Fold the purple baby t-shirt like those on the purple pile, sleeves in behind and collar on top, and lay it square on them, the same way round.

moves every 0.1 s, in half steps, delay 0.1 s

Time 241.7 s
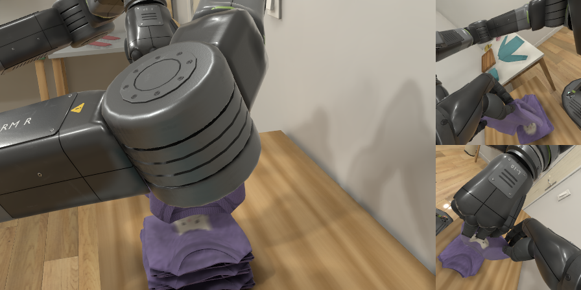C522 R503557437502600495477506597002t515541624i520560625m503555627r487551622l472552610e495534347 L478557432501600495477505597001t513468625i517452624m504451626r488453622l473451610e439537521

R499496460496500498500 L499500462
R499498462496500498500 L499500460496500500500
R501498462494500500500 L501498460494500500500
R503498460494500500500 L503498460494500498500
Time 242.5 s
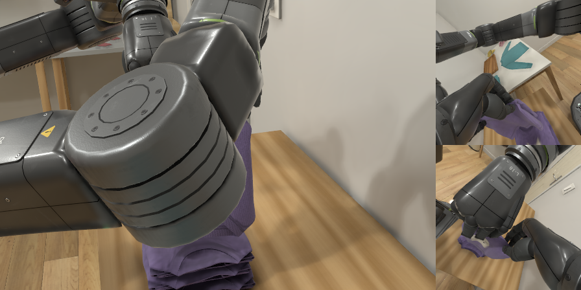C522 R505557420503599488477512597002t515541624i520560625m503555627r487551622l472552610e491535335 L480557414502599488478512597001t513468625i517452624m504451626r488453622l473451610e445537511

R507506456492500498500 L507508456492500498500
R507508458492500498500 L505508456492500498500
R507510460492500498500 L507510458492500498500
R507512462492500500500 L507512462492500498500
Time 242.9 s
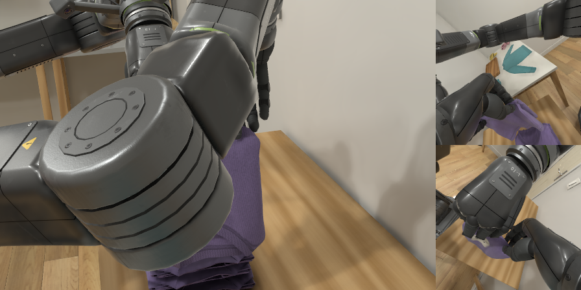C522 R507559411504599483478517596002t515541624i520560625m503555627r487551622l472552610e488536330 L482559405504599483478517596001t513468625i517452624m504451626r488453622l473451610e448538506

R507514466492500500500 L507514466492500498500
R505514472492500498500 L505514472492500498500
R503514478492500498500 L503514478492500498500
R501516482492500498500 L500518484492500498500
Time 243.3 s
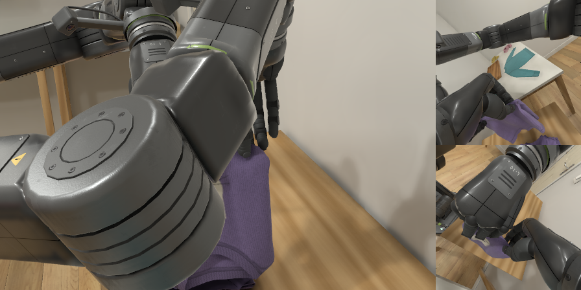C522 R509562404505598479478522595002t515541624i520560625m503555627r487551622l472552610e487538327 L484562398505598478478522595001t513468625i517452624m504451626r488453622l473451610e451541501

R502518486494500498500 L500520486494500498500
R500522488494500498500 L500522488494500498500
R500526490494500498500 L500524490494500498500e502516500
R498528492494500498500 L498528492494500498500
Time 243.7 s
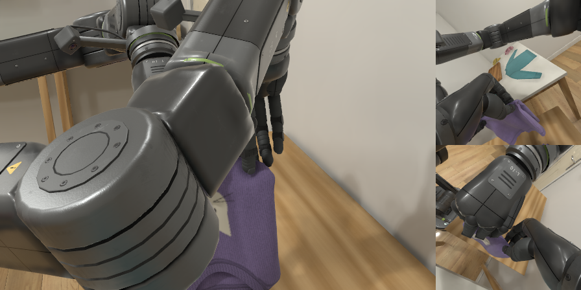C522 R510566400506596474478526594002t515541624i520560625m503555627r487551622l472552610e486539325 L485566394506596474478526594001t513468625i517452624m504451626r488453622l473451610e452545500

R500526494 L498528496494500498500
R498524496496500500500e498504496 L498526496
R498522498496500500500e498498498 L498522498496500500500
R498512500e498498498 L496514498
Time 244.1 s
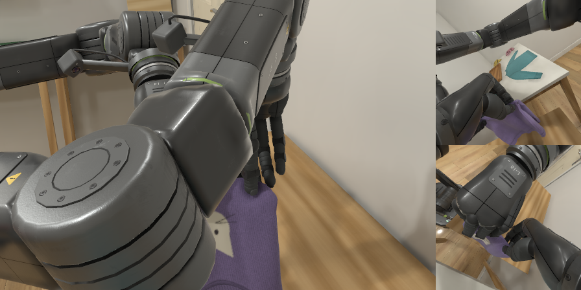C522 R510572398507596471478530593002t515541624i520560625m503555627r487551622l472552610e485541324 L485572393507595471479530593001t513468625i517452624m504451626r488453622l473451610e452549501

Re498504496
hold
hold
L498498502
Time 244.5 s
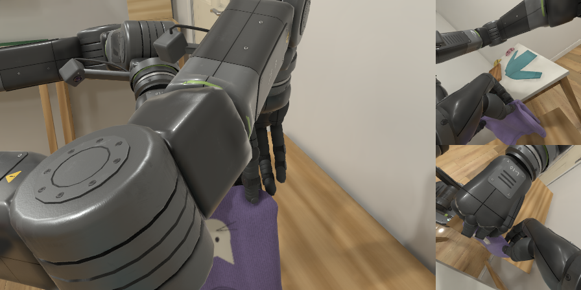C522 R510574398507595470478531593002t515541624i520560625m503555627r487551622l472552610e485541324 L485574392506595470479531593001t513468625i517452624m504451626r488453622l473451610e452550501

hold
hold
hold
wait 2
R496498506498500498500 L496498506
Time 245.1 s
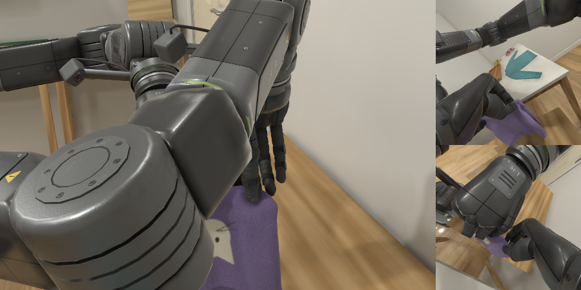C522 R510574398507595470478531593002t515541624i520560625m503555627r487551622l472552610e485541324 L485574392506595470479531593001t513468625i517452624m504451626r488453622l473451610e452551501

R494500512 L494500512498500498500
R493500518498500500500 L493500518
R493500520498500500500 L493500520
R493500520 L493502520498500500500
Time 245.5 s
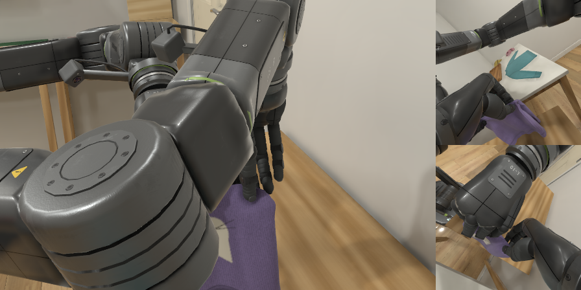C522 R510574401507595469478532592002t515541624i520560625m503555627r487551622l472552610e486540325 L485574395507595469479532592001t513468625i517452624m504451626r488453622l473451610e451551503

R491502522496500498500 L491502522496500500500
R491502524 L491502524
R491502524 L493500526
R493502526498500500500 L491502524498500500500
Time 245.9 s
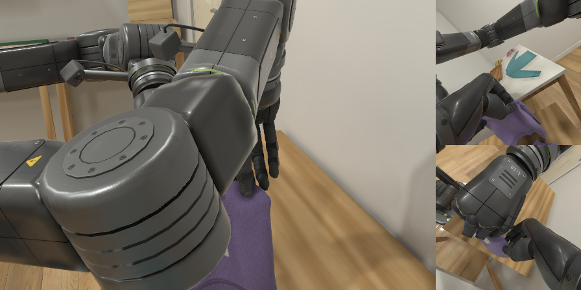C522 R509575405508594467479534592002t515541624i520560625m503555627r487551622l472552610e488540329 L484575399507594467479533592001t513468625i517452624m504451626r488453622l473451610e449553508

R493502526496500500500 L491502526496500500500
R491502526 L491504526496500498500
R491502526496500498500 L493502528496500498500
R491502528 L491502526
